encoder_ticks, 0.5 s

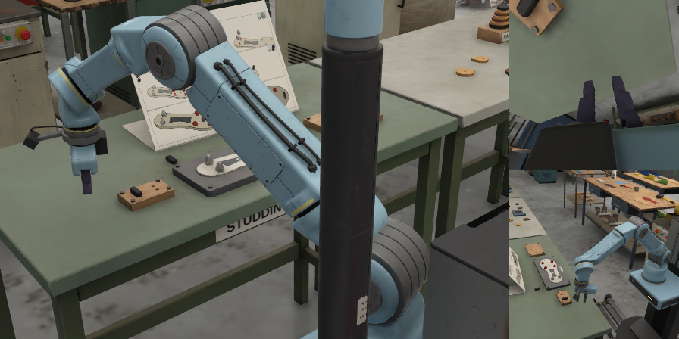R joints -18 45 -10 76 -10 65 104, 672 136 982, 8 1 -100, -91 41 -7, 23. Torso joints 529. Base. Camera -486 617 1608, 71 -54 -45, -61 -79 -3
1839,2559,1934,2907,1937,2790,3230,23,529,0,0,2048

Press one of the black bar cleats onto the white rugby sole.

1974,2503,2076,3012,1868,2551,2765,23,529,0,0,2048
